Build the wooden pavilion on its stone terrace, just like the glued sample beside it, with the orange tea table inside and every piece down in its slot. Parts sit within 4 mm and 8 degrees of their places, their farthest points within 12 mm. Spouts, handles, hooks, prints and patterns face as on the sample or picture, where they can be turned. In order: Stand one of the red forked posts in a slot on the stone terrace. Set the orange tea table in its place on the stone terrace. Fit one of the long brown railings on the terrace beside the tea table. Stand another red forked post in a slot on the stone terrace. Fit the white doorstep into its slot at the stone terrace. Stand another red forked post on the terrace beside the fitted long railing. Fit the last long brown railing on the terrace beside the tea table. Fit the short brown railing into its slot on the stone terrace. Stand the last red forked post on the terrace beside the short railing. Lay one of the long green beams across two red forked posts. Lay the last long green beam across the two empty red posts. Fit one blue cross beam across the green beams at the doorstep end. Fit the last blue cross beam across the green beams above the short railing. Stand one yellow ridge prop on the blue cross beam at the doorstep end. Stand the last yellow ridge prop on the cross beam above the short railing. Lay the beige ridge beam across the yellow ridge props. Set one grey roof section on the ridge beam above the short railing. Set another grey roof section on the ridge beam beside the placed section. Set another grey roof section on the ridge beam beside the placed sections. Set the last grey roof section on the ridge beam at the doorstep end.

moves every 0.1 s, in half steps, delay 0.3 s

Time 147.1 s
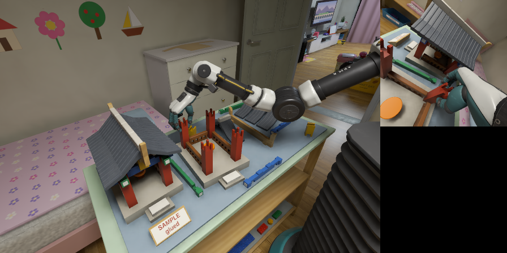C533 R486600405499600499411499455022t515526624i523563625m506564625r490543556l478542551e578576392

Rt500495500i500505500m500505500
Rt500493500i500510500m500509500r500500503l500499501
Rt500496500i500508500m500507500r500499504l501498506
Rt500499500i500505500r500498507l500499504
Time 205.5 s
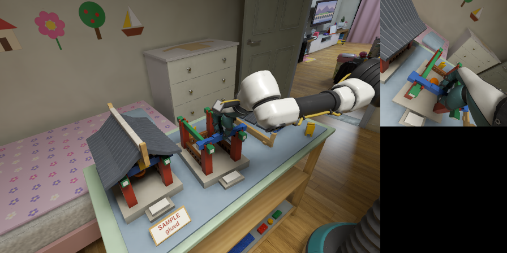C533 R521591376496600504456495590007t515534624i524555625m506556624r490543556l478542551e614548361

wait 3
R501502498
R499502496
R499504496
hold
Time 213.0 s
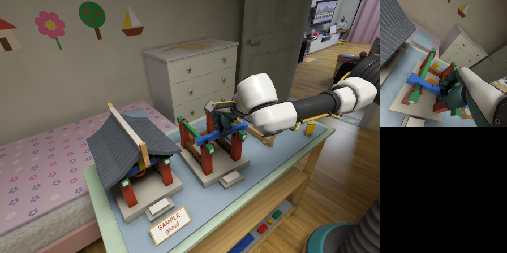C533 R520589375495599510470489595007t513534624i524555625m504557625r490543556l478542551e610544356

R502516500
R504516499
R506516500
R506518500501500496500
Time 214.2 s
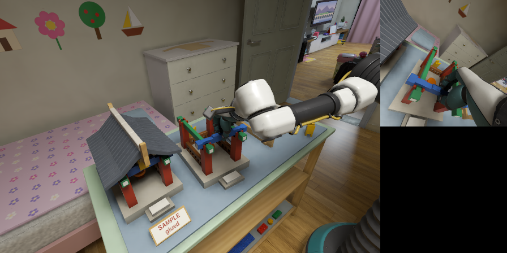C533 R520591375497599511470489595007t513534624i524555625m505557625r490543556l478542551e610543356

R504494499
R504492501500500498500
R504486501
R504478501
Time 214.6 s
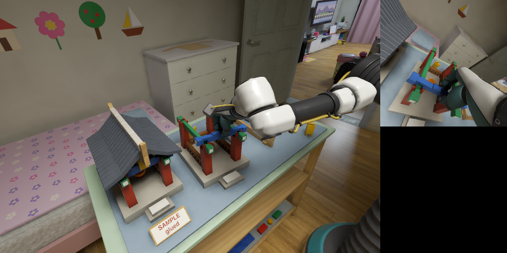C533 R520590376496599511470488595007t513534624i524555625m505557626r490543556l478542551e610544356

R504472499
R504474499
R502480500m500487493
hold
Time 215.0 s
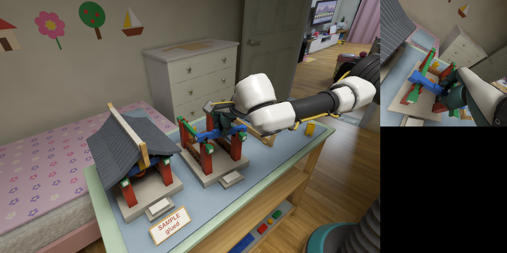C533 R520588376497599510470489595007t514534624i524555625m505557626r490543556l478542551e610544356

hold
hold
hold
R501490498
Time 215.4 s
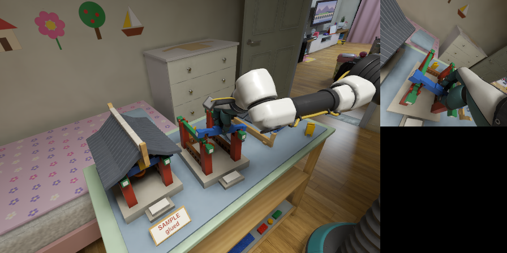C533 R520586376497599510470489595007t513534624i524555625m506557626r490543556l478542551e610544357

Rt506525490i497489495m499486492e494508501
Re494518501
Re492530502
Re492530502
Re490534502
R504490499e490536502
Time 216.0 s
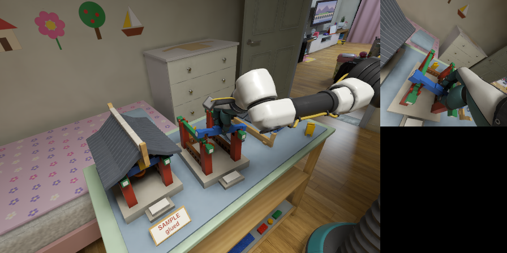C533 R520586376497599510470489595007t513534624i524555625m506557626r490543556l478542551e610546357

Re488538501
Re488536501
Re485534500
Re485530500
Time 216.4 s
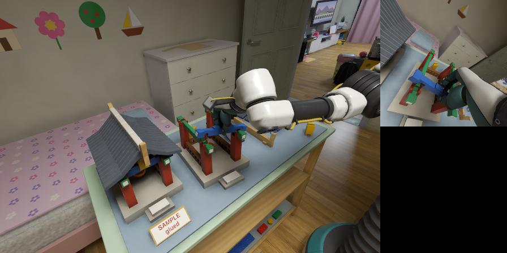C533 R520586376497599510470489595007t513534624i523555625m506557626r490543556l478542551e609553357

R502492500e487524499
Re490518501
R502494500
Rt507525491m500485492e494506500
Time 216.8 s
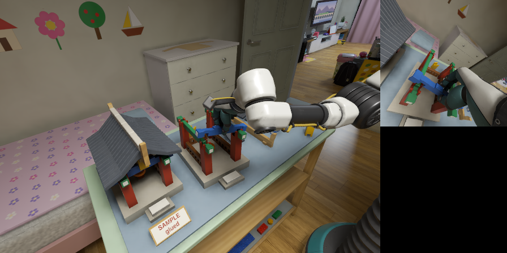C533 R520586376497599510470489595007t513534624i523555625m506557626r490543556l478542551e607561357

hold
hold
Rm497485491
hold
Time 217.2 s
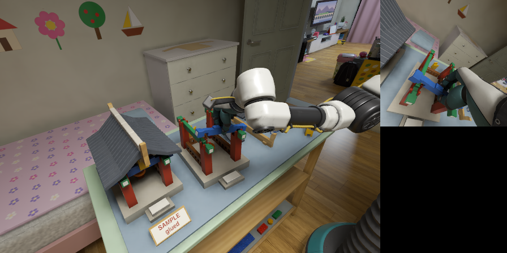C533 R520586376497599510470489595007t514534624i523555625m507557626r490543556l478542551e606564357

Ri498490496m496485491
hold
R501500498502500493500
R499504496504500484500
R499508496505500480500
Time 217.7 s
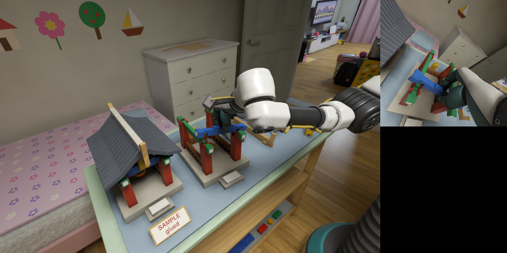C533 R520586376497599510470489595007t514533625i523555625m508557625r490543556l478542551e606565357

R497510497507500480500
R497510497505500480500
R499510496503500487500
R503508497
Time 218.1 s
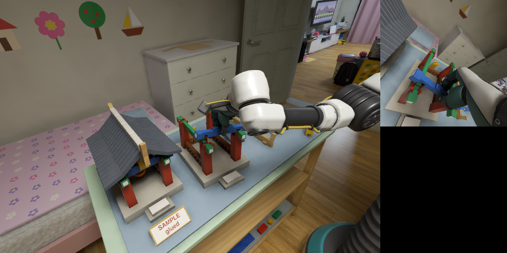C533 R520587376505599513469490594007t514533625i524555625m506556625r490543556l478542551e603561355

R504506499
R504506499
R504508499
R504510499
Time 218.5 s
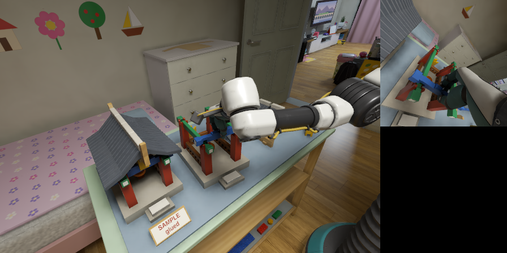C533 R519589376514598515467490594007t514533625i524555625m506556625r490543556l478542551e600557353

R504510499t507526490i498491497m500487493
R506508500
R506510500501500498500
R506514500501500496500t506526490m498485492
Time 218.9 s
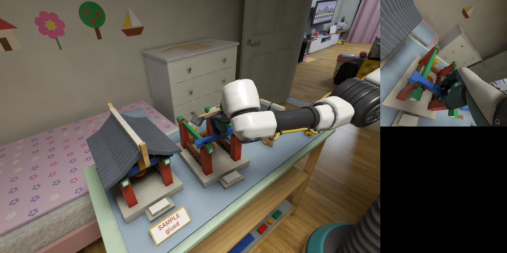C533 R519591375514598515467490594007t514533625i524554625m505556624r490543556l478542551e600557353

R506518500503500495500
R506522499
R505524497501500496500
R505528497
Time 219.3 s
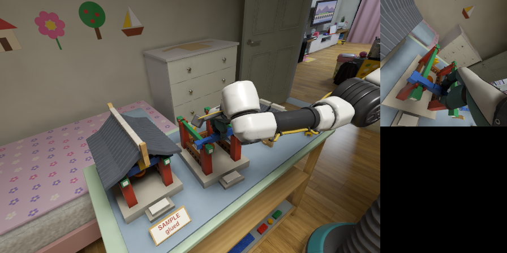C533 R519591375515598516467490594007t515533625i524554625m508556624r490543556l478542551e600556353

R504528499501502496500
R500498500500500500500t503526490i498489495m497490496
R502494501
R503496503499500502500
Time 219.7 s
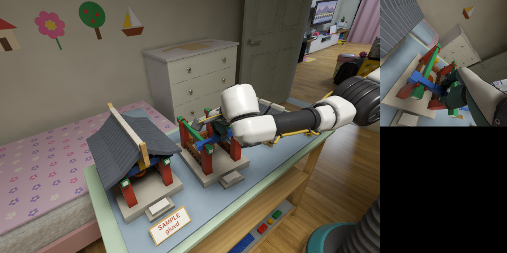C533 R520592375516597517467489594007t514533625i523554625m509556624r490543556l478542551e600555352

R504496501
hold
hold
R505486503
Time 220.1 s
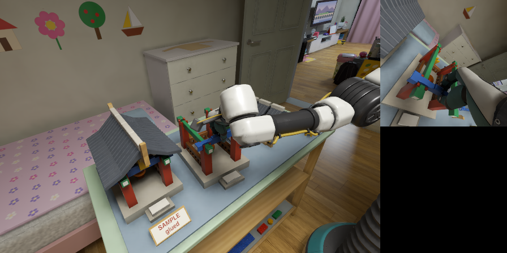C533 R519593375517597516466490594007t514533625i524554625m507556624r490543556l478542551e600556352

R505476503
R502466501
R502464500
R504472499
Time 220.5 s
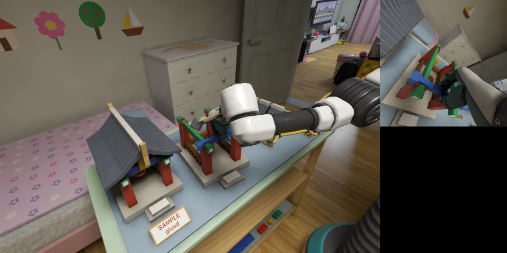C533 R520592376517597516467490594007t514533625i524554625m507556625r490543556l478542551e600556353

hold
Rm498488494
hold
hold
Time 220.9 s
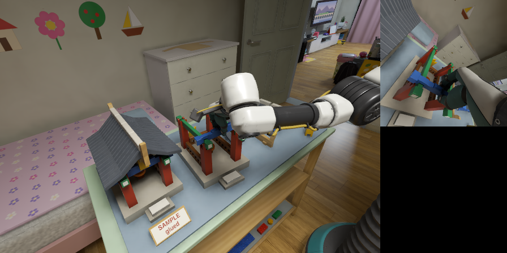C533 R520587376516597516467490594007t514533625i524554625m507556625r490543556l478542551e599555353

R504498499494500508500
R506502500486498518500
R507506504484498518500
R505506503488498511500
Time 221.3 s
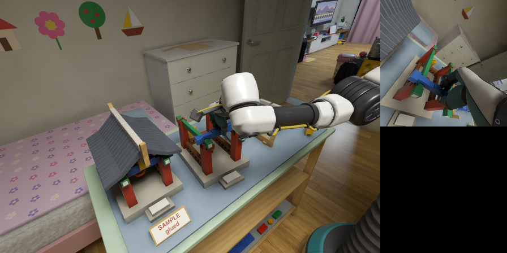C533 R520587376516597516467490594007t514533625i524554625m505556624r490543556l478542551e599555353

R502504500
hold
R503502497
R504504499
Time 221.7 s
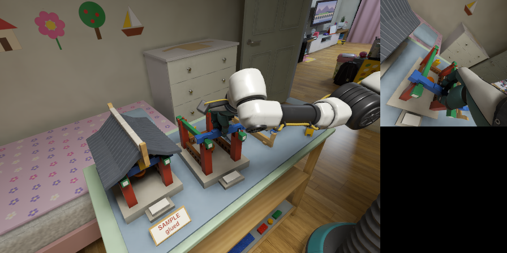C533 R520589376506600507466495594007t514533625i524554625m505556624r490543556l478542551e603562357

R504506499i496488495
R502506500
R502506500
R504508499
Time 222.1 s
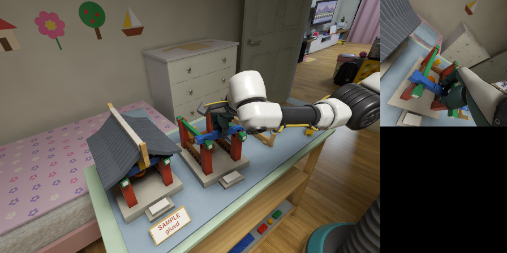C533 R520590376506600507466495594007t513533625i524554625m505556624r490543556l478542551e603562357

R506510499
R504506501
R504504501
R502506501502500500500
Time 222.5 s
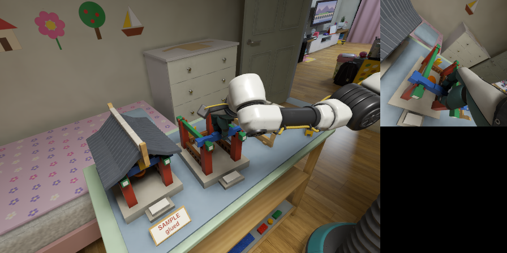C533 R520591376506600507466495594007t512533625i522554625m505556624r490543556l478542551e604562357

R502510501503500497500i499489496m500488494
R504512499
R504514499501502498500
R504518501501502498500
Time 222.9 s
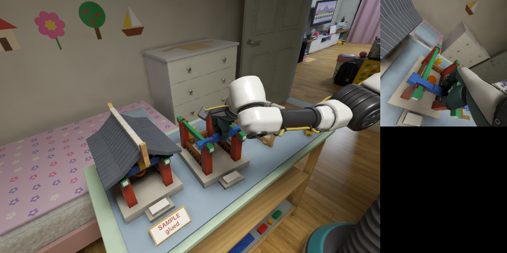C533 R520592376507599508466495594007t512532625i522553625m505555624r490543556l478542551e604563357

R504518499501500496500
R506522499
R506524499
Rm500490496
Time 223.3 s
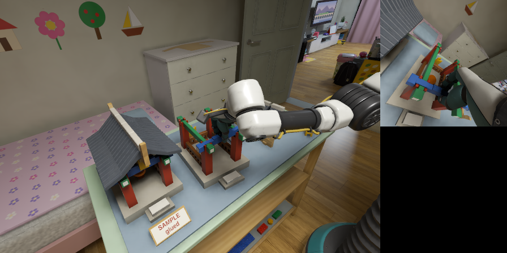C533 R520594376508599509466494594007t512532625i522553625m505555623r490543556l478542551e603562356

R502496501498500500500
hold
hold
hold
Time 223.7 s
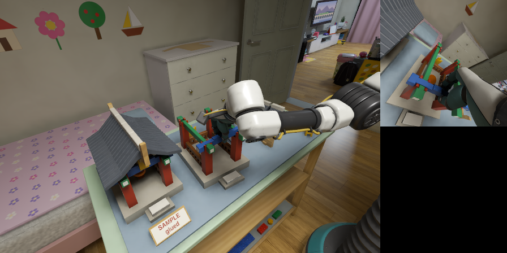C533 R520594376509599509466494594007t512532625i522553625m505555624r490543556l478542551e603561356

hold
hold
R502500501499500502500
R500502500
R498504499
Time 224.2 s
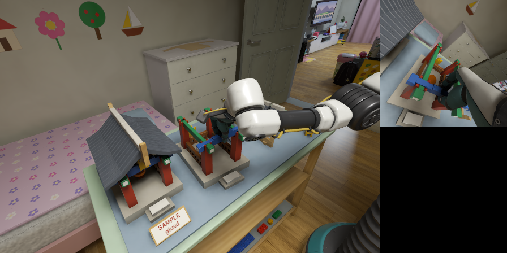C533 R520593376509599509466495594007t512532625i522553625m505556624r490543556l478542551e603562356

hold
hold
R505504503
R510504506
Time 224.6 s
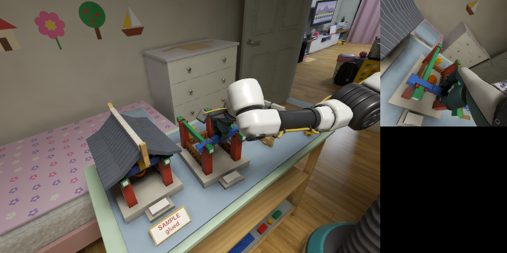C533 R519594375508599508466495594007t512532625i522553625m505555624r490543556l478542551e603562356

R512504505
R507508502
R502508500
R500504500
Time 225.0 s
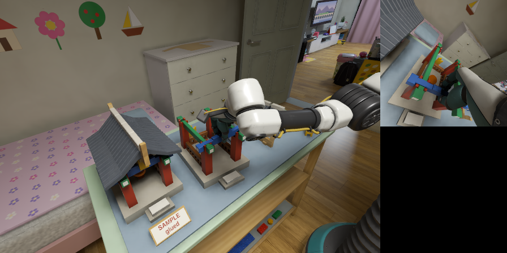C533 R520594376507599508466495594007t512532625i522553625m505555624r490543556l478542551e604562357

R502504500
R504508499
R504514499
R506518499
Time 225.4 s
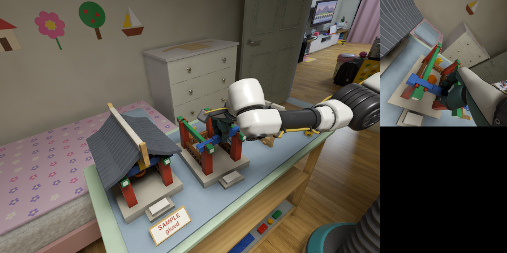C533 R520594376508599508466495594007t512532625i522553625m505555624r490543556l478542551e604562357

R508522498
hold
hold
hold
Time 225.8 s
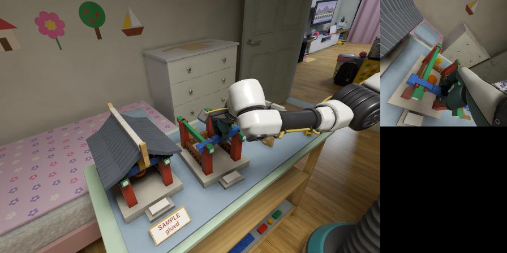C533 R520594376507599508466495594007t512533625i522553625m505556624r490543556l478542551e604562357

R506506499t506530488i498488495m500488495
R506494499t507532486i498487494m500487494
R506492499t507533486
R507492496i498486493m499486493
R507492494
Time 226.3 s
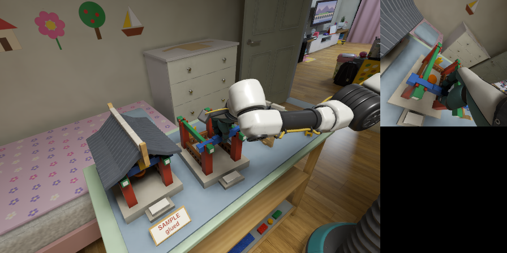C533 R520594376507599508466495594007t512533625i522554625m506556624r490543556l478542551e604563357

R506494492
hold
hold
hold
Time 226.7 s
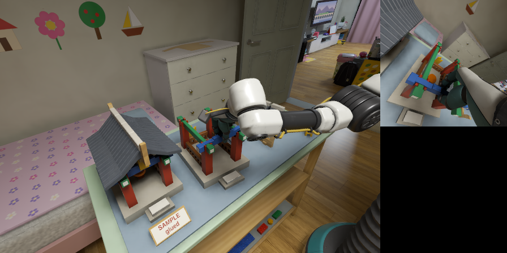C533 R521594375508599508466495594007t514534625i525554625m509556625r490543556l478542551e604563357

hold
Rt505532486m496485492
R503494497502500500500
R501494498503500497500
R501494498
R503494497
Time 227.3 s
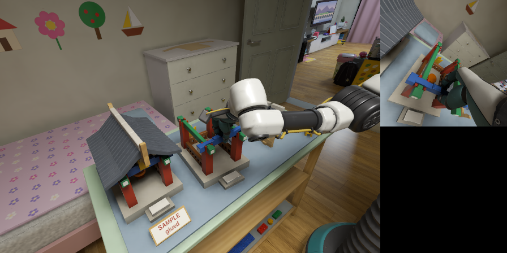C533 R521593375508599508466495594006t514534625i525554625m509556625r490543556l478542551e604563356

R505494497500500500500
R507496494
R506496492
R505496495
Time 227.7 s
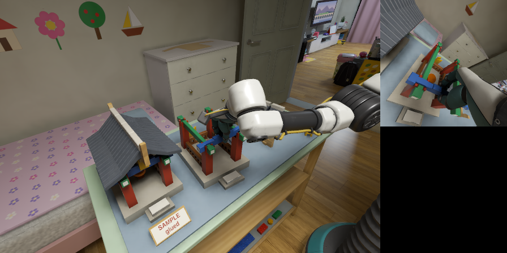C533 R521593374509599509466494594006t513534625i525554625m509556625r490543556l478542551e604562356

hold
hold
R503496497500502500500
R503496495500506500500t506532486i496486494m496484491
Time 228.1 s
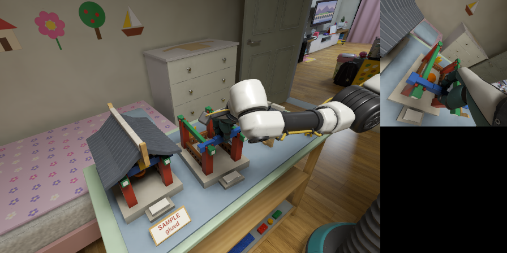C533 R521593374510599509466494594006t513534625i525554625m509556625r490543556l478542551e604562355

R505496495500506500500
R505498497499504502500
R503500497
R503502497499500502500
R503502497
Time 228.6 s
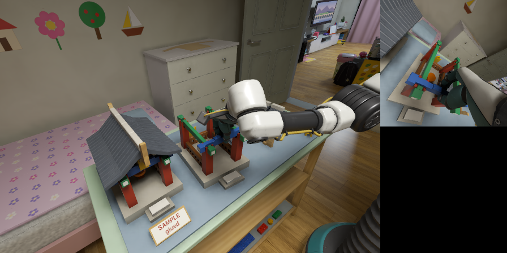C533 R521593374510599509469494595006t514534625i526554625m509557625r490543556l478542551e604562355

R503502497
hold
hold
Rt507532486m495483491
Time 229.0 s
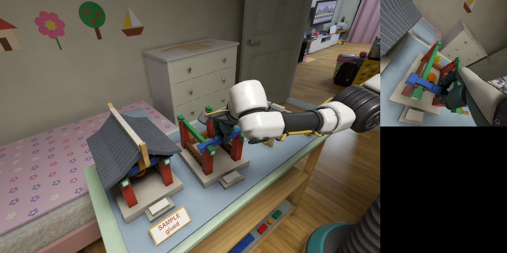C533 R521593373508599509469494595006t514534625i526554625m509556625r490543556l478542551e604562355

R503502497499500502500
R504504499497500505500
R504506499497498503500
R502504500499496502500
R502506501500496500500
R503506503
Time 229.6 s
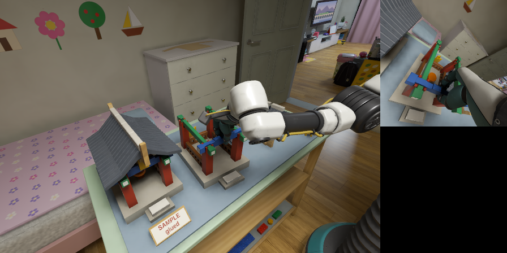C533 R521594373507599508469495595006t514534625i526554625m510556625r490543556l478542551e605563355

hold
hold
Rt507532485i495487494m495483490
hold
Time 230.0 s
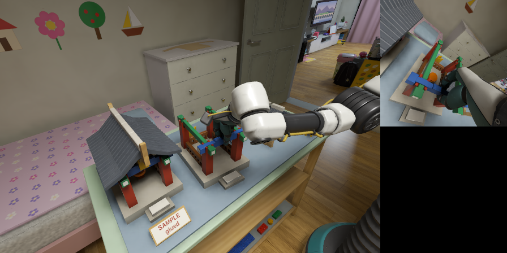C533 R522595374506600507467495594006t514533625i526554625m510556625r490543556l478542551e605564356

hold
R502498500
R502496501t506525491i496490496m498487494
Rt502509498i499497499m499495498
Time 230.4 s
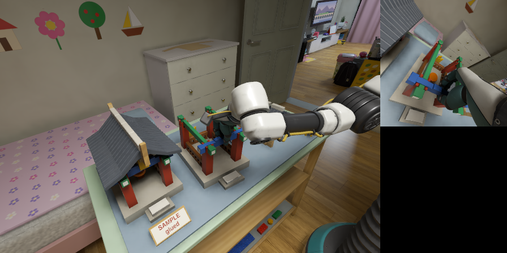C533 R521595374506600507467495594006t514533624i525553625m507556624r490543556l478542551e605564356

Rt500499500i500501500m501501500
Rt501497500i501503500m501503500
Rt501496500i501505500m501505500
Rt501493499i500512500m500510500r500498504l500499501
Rt501495499i499510500m499507500r500499503l500498505
